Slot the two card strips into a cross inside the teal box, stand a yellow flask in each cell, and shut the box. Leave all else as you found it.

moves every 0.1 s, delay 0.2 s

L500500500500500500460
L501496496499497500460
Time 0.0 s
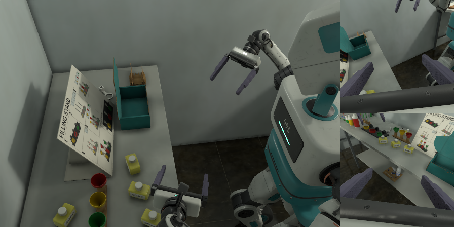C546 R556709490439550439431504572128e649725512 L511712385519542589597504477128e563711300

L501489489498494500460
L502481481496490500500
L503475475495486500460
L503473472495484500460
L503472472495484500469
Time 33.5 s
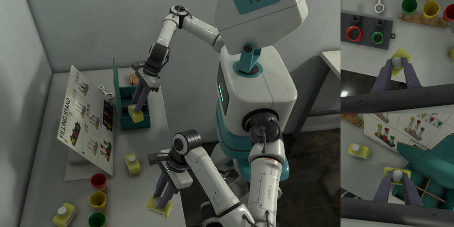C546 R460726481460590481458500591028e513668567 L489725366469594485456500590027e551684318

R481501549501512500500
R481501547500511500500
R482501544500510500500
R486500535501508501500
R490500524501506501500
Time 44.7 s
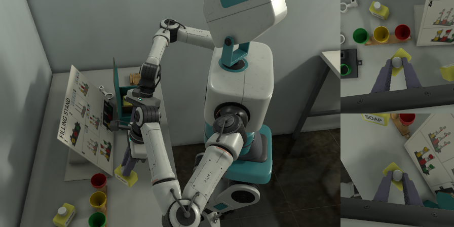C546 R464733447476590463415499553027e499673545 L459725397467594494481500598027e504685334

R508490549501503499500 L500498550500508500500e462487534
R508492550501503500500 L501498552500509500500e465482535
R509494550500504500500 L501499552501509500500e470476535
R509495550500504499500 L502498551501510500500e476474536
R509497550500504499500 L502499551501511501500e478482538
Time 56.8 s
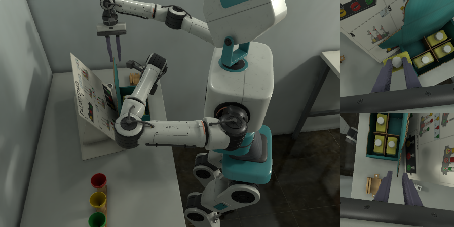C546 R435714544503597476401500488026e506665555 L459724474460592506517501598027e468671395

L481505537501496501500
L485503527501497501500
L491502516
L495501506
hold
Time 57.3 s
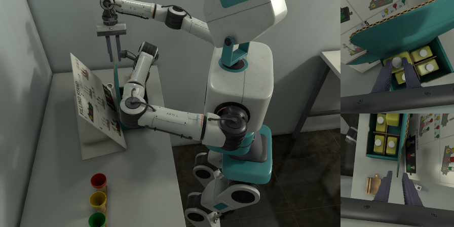C546 R435714544503597476401500488026e506665555 L450727494460592503509500600027e470672417

hold
L500499500
L501505500
L502514500
L501524499
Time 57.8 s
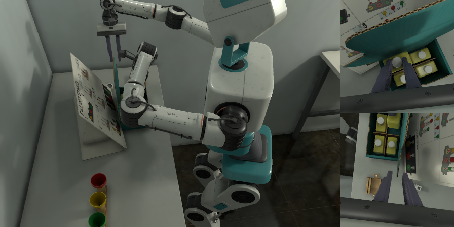C546 R435714544503597476401500488026e506665555 L450727494460591504509500600027e470672417

L501532499
L501534500
L500530500e500511500
L500524500
L500518500
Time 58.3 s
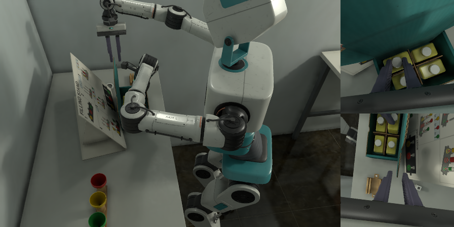C546 R435714544503597476401500488026e506665555 L450744494460591504509500600027e469680417

L501512500
L500506500
L500503500500501500513
hold
L500502500500500500500
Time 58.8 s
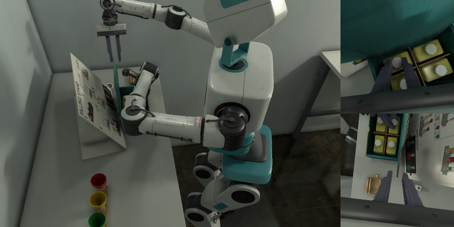C546 R435714544503597476401500488026e506665555 L450750494459591504510500600027e469683417

hold
hold
L500500500
hold
hold
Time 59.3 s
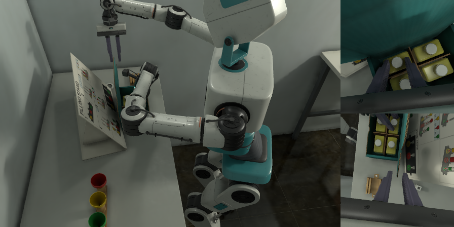C546 R435714544503597476401500488026e506665555 L451751494459591504510500600040e469683417

hold
L500489500
L501477498500501500500
L505470489502506502500
L509470479504511504500
L514476468506514505500
L517483461506515504500
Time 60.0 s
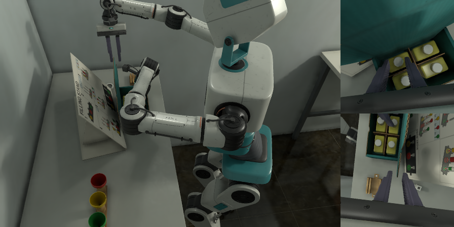C546 R435714544503597476401500488026e506665555 L452740491458590509516498599040e468677408

L513488457507516504500
L507490457508516504500
L500491456509515504500
L494492456509514504500
L488493457510514503500e553504421
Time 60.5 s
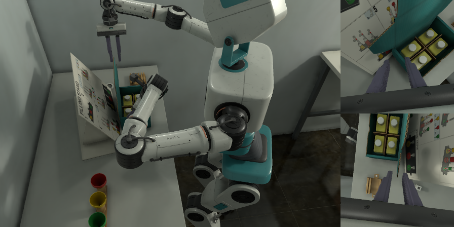C546 R435714544503597476401500488026e506665555 L458732469456583534545487589040e474678367

L483493458511514502500
L480493460511514502500
L478493464512514502500
L478494472512513501500
L479495480512513501500
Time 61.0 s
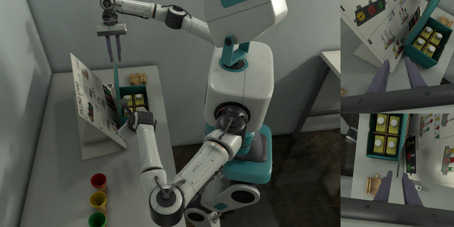C546 R435714544503597476401500488026e506665556 L450728446465571561567473569040e504680334

L480496489512514500500
L480497496512514499500
L481498499512513498500
L483498500512512497500
L487497500509510497500
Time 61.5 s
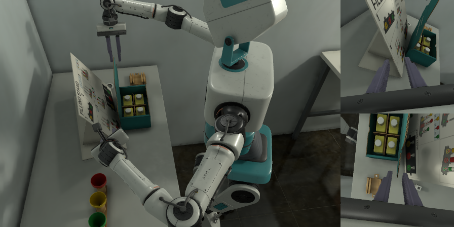C546 R435714544503597476401500488026e506665556 L439726438482556581580460546040e506683333

L491498500506507498500
L495499500
L498499500501500500500
L500499500
hold
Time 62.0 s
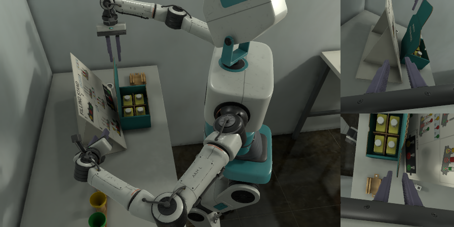C546 R435714544503597476401500488026e506665556 L432725438498544590583451526040e498688339

L500501502
L500505509
L500509517
L499511523
L499512525
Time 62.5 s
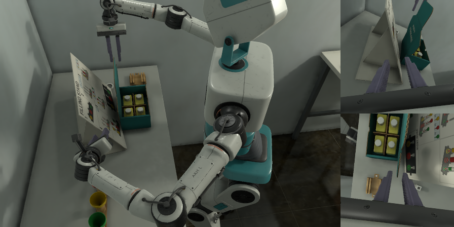C546 R435714544503597476401500488026e506665556 L432725440497544590583451526040e497688339

L499511521
L500508516
L500504509e495499504
hold
hold
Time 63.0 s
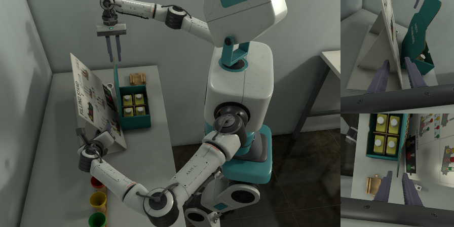C546 R435714544503597476401500488026e506665555 L432731452497544590583451526040e492691345

L500500500500500500460
hold
hold
hold
hold
hold
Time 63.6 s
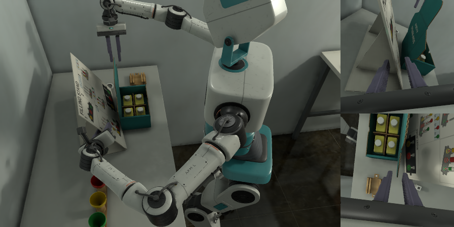C546 R435714544503597476401500488026e506665555 L432731452497544590583451526024e492691345

L499500499
L497500493500501501500
L495500486500502501500
L492499480500504501500
L491500475500505501500
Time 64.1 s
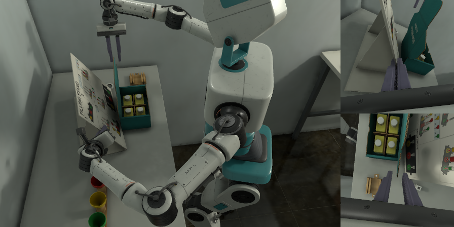C546 R435714544503597476401500488026e506665555 L431731451498543590583451525003e492691345

L490500474500505501500
L490500474500504501500
L490500474500504501500
L490500473500504501500
L490500474500504502500
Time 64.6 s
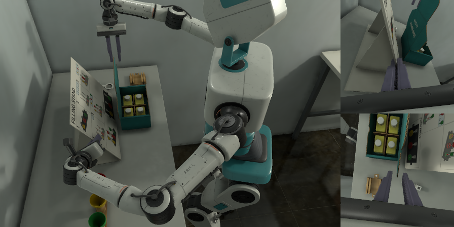C546 R435714544503597476401500488026e506665555 L426731437508544590585450517003e489692348

L490500476500504502500
L492500480500504501500
L495500485501503501500
L497500493
hold
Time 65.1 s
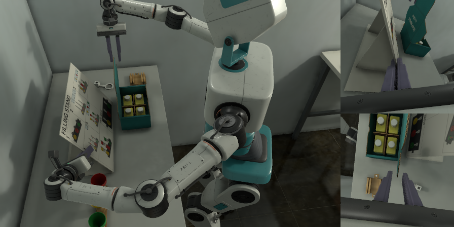C546 R435714544503597476401500488026e506665555 L421731424515544588586450510003e485692353

hold
L500499500501500501527
hold
hold
L500500500
hold
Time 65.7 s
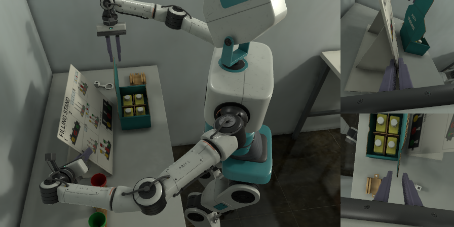C546 R435714544503597476401500488026e506665555 L421731423515544589587451509029e485692353

hold
L499499498
L498494489
L497488478
L498480469500498500500
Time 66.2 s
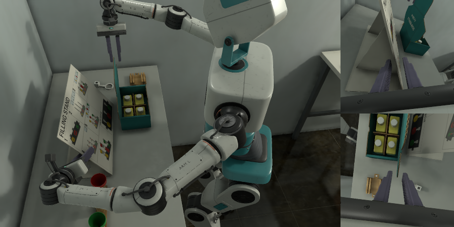C546 R435714544503597476401500488026e506665555 L421731422515543589587451509030e485692353

L500472468500495500500
L505464482499492500500e521480473
L508459501498491501470e527480471
L507462522498495501500
L502468537498499501500
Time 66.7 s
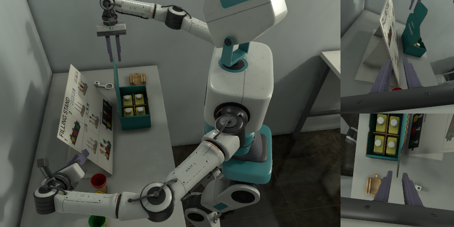C546 R435714543503597476401500488026e506665555 L422714410505545589586452519030e493684342

L499472545497502502500
L499474546497503502500
L499475546497503502500
L499477546496503502500
L499479547496503503500e481485524
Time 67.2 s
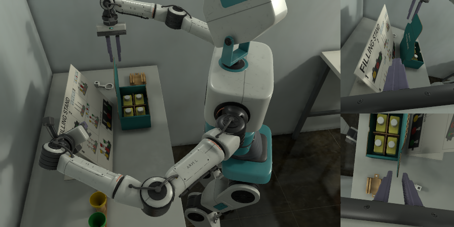C546 R435714544503597476401500488026e506665555 L422698433506550586588456520000e487679348

L500482548496502503500e482482525
L500484549494501503500
L501487550493500504500
L502493550492499505500
L504498550491498505500
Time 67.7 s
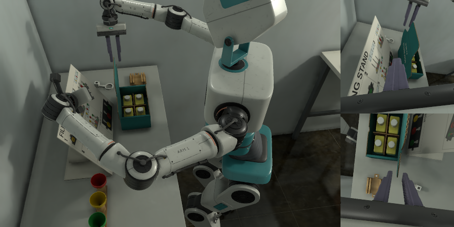C546 R435714544503597476401500488026e506665555 L422688461505560580591463521000e477669364

L505503550490496505500
L505507549488494505500
L505510548487493505500
R500502500500500500494 L506512548487493505500
R500511500 L507512548486493505500
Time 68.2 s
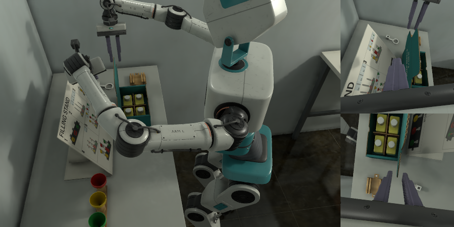C546 R435714544503597476401500488026e506665555 L425691488494576565591478535000e472658385

R500521500500501501500 L507512547486492504500
R500524500 L506512546486492503500
R500521500499500500480 L506511542487492503500
R500513500 L505508533490493502500
R500505499500500500500 L504505523493495501500
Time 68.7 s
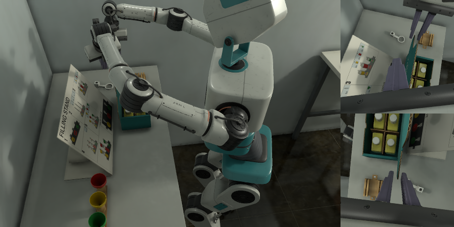C546 R435723544503597476401500488003e507670559 L429697514480589541586495551000e476649419

L501503512496498501500
hold
L499500500
hold
L501500501
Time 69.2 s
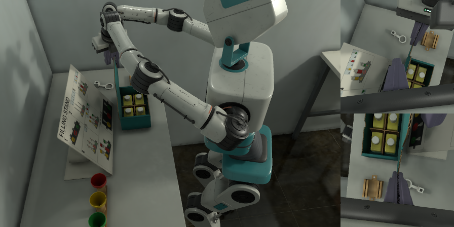C546 R435723544502597476401499488002e507670559 L430699520477591534584501555000e480650431

L510500502
L520501504e501490492
L528505505e501488491
L532510506
L531518507
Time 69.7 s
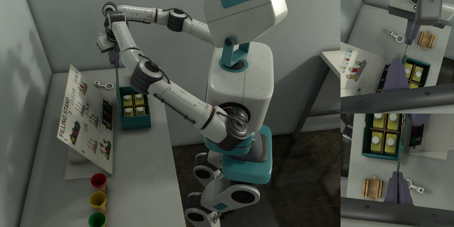C546 R435723544502597476401499488002e507670560 L438699521477591534583501555000e480646428

L528526507
L521532505
L515535504
L508531502
L502523500
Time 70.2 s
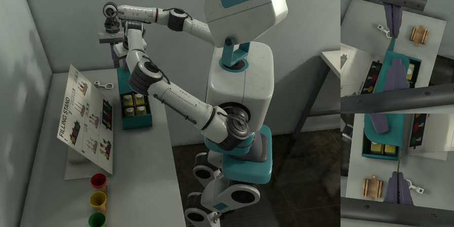C546 R435723544502597476401499487002e508670560 L450712523476591534583501555000e479647426

L500503499
L499483499500500499526
L498470500500500499500
L497466500
L499467499
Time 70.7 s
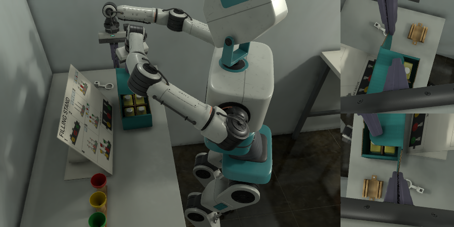C546 R435723543502597476401499488002e507670560 L451711523477591534584500555000e479647426

L499471494499502499500
L496482477497506499500
L493494458496509498500
L491503449496511497500
L491508448495511497500
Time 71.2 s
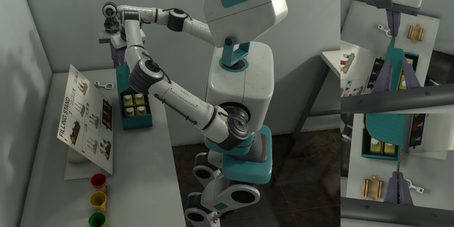C546 R435723543502597476401499488002e507670560 L450697516481593533587501549026e480642423

L493510449495512498500
L494510448496512499500e496505457
L496512448496512499500
L498514449496511499500
L500518452496509498500
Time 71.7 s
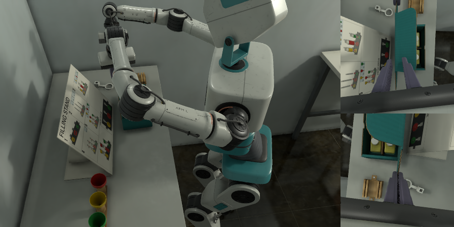C546 R435723543502597476401499488002e507670560 L445701484491595529596501527026e475646394

L501522458496508499500
L501524474496505499500
L500521490498502499500
L500513499499501500500
L500505500
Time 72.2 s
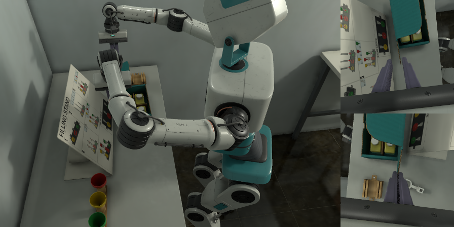C546 R435723543502597476401499488002e507670560 L446713466496597524599501515026e475652379

hold
hold
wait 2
L503506501500498500494
L507513501500497500500
L505517500
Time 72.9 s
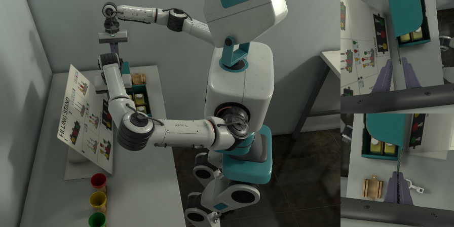C546 R435723543502597476401499488002e507670560 L446714466495597524599501515026e475653379

L501518500500499500500e499504499
L500518500e499503500
L500514501
L500508500
L499503500
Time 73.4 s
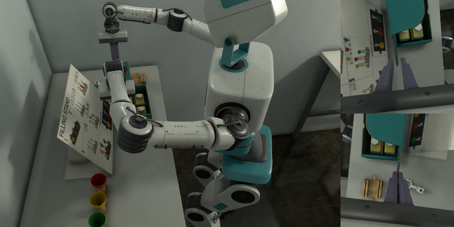C546 R435723543502597476401499488002e507670560 L448722466494597524598502517020e474654378

hold
L499500500500500499480
hold
L500501500500500500500
hold
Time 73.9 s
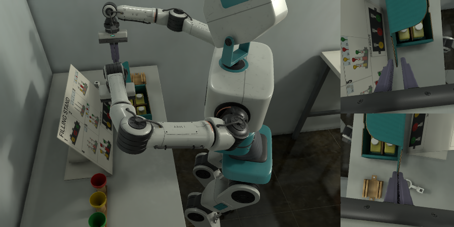C546 R435723543502597476401499488002e507670560 L448724466495597524598501517020e474655378

hold
hold
L500500501
Le497508501
Le495517499
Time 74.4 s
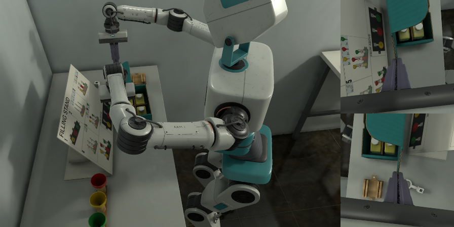C546 R435723543502597476401499488002e507670560 L448724466495597524598501518002e474655378

Le495520499
Le495521501
R501505500500502500500 L500500501500499500500e496518501
R503505500500506500500 L502500501500495500500
R505505500500510500500 L505500502500490500500
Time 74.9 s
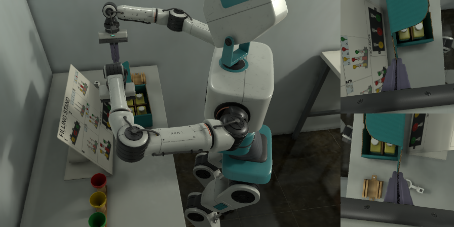C546 R435723543502597475401499489002e508670560 L448724466494597524598501518002e472665378

R507505500500514500500e513500519 L507500503500485501500
R509505499500517500500 L508501504500483501500
R510505499500518500500 L509501505501482500500
R510505498500518499500 L508500505500482500500
R509505497500518499500 L508500506500482500500
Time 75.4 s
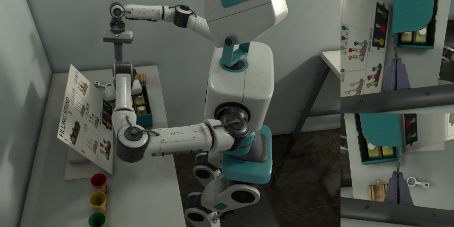C546 R438723543494597475401497512002e514670569 L452724467487597522591503541002e472664378

R509505497500517500500 L508501506500482500500
R509505496499517500500 L507501507500483500500
R509505495499518500500 L507501507500483500500
R509505495499518500500 L507501508500482501500
R509506495499517501500 L507501509500482502500
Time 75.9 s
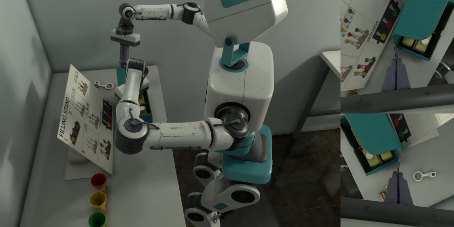C546 R444723542485596478412497547002e525671579 L457725470479596516569503572002e471660384

R509506494499517501500 L506501509501482502500
R509506494498518501500 L506501509501482502500
R508506493498518501500 L505501510501482502500
R507506493498517501500 L504502510501483502500
R507506493498517501500 L504502510501483502500
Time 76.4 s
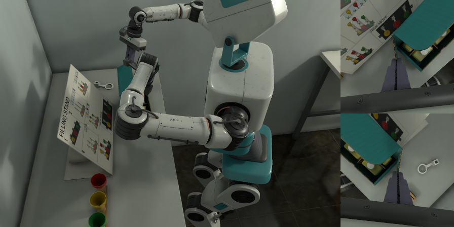C546 R449724539474595482432495573002e533671584 L460725475470595508540505592002e470657395

R507506492497517502500 L504502510501483503500e502493523
R507507492497517503500 L503502510501483503500e503493524
R506507492497517503500 L503503510502483504500
R505507492496516503500e506500503 L503503510502483504500
R505507493496516503500e506499503 L502503510502484505500
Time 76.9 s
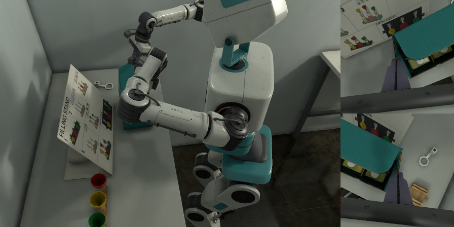C546 R453725535464592488460496591002e538672587 L463727480462592499507504600002e472654408

R505508493496515504500 L502504510502485506500
R505509495496512505500 L503504508502488507500
R505510497496509507500 L503505506501492508500
R505511499497506508500 L504507504500495509500
R505512500497502510500 L505508503499498510500
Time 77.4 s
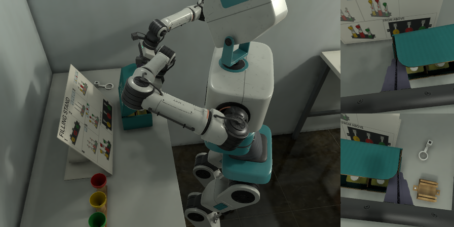C546 R456728532451587492483500599002e543673589 L464729484452587491481500598002e474654421

R505513502498500511500 L506509502498500511500
R504514502498499511500 L506510501497502512500
R504514502499499511500 L505509500497502512500
R503512502499499508500 L504507500498502509500
R502509501500499504500 L502505500499501505500
